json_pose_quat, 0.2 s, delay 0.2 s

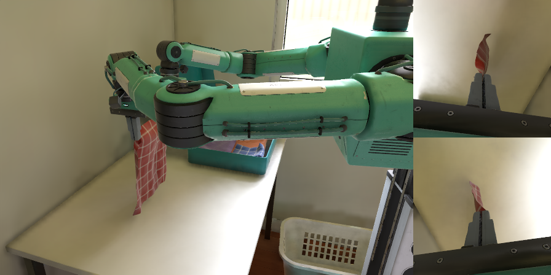R 650 -226 1081, 1 9 -100, -98 17 0, 2. L 691 8 1081, -3 -10 -99, 98 -18 -1, 2. Base. Camera 356 821 1443, 14 -91 -40, -99 -15 1
{"right": {"position": [0.650, -0.226, 1.081], "rotation": [0.035, -0.642, 0.766, 0.032], "gripper": 0.002}, "left": {"position": [0.691, 0.008, 1.081], "rotation": [0.031, 0.766, 0.641, -0.043], "gripper": 0.002}, "base": [0.000, 0.000, 0.000]}

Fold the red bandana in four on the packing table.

{"right": {"position": [0.650, -0.225, 1.083], "rotation": [0.035, -0.641, 0.766, 0.032], "gripper": 0.004}, "left": {"position": [0.692, 0.008, 1.082], "gripper": 0.004}}
